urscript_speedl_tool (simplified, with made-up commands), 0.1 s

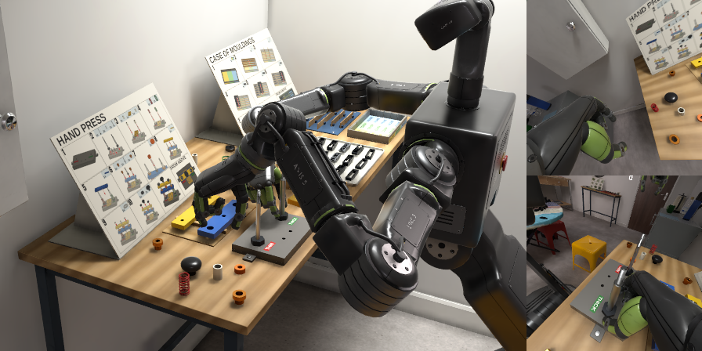R 58 781 1446, 40 91 -13, -31 0 -95, 23, tips 15 20 124, 15 74 125, 7 44 74, -10 41 65, -21 39 60. L -65 598 1054, 0 100 1, 99 0 -10, 26, tips 15 -18 124, 15 -75 125, 6 -43 74, -10 -40 66, -22 -39 60. Base. Camera 828, 1 43 90, 100 -2 0

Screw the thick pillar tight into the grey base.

right: speedl(in_tool([-0.005, 0.001, -0.001, 0.77, -0.01, -1.79]), a=5)
right: rq_move(193)
right: set_thumb([0.000, 0.000, 0.000])
right: set_index([0.000, 0.000, 0.000])
right: set_middle([0.000, 0.000, 0.000])
right: set_ring([0.000, 0.000, 0.000])
right: set_little([0.000, 0.000, 0.000])
left: speedl(in_tool([0.000, 0.000, 0.000, 0.00, 0.00, 0.00]), a=5)
left: rq_move(186)
left: set_thumb([0.000, 0.000, 0.000])
left: set_index([0.000, 0.000, 0.000])
left: set_middle([0.000, 0.000, 0.000])
left: set_ring([0.000, 0.000, 0.000])
left: set_little([0.000, 0.000, 0.000])
set_base([0.000, 0.000, 0.00])
